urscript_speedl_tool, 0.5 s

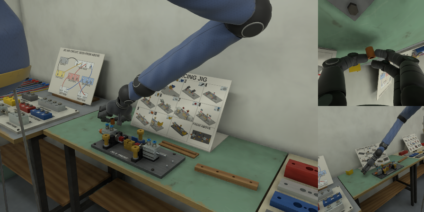R -209 481 1144, -37 67 64, -93 -28 -24, 10, tips 0 -18 158, 15 17 161, -15 11 158. Base. Camera 521, 1 34 94, 100 -2 0

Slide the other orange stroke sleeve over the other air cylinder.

speedl(in_tool([0.084, -0.126, -0.166, 0.64, 0.16, 0.67]), a=5)
rq_move(241)
set_thumb([0.000, -0.005, 0.001])
set_index([0.000, 0.004, 0.001])
set_middle([0.000, 0.003, 0.002])
set_base([0.000, 0.000, 0.000])
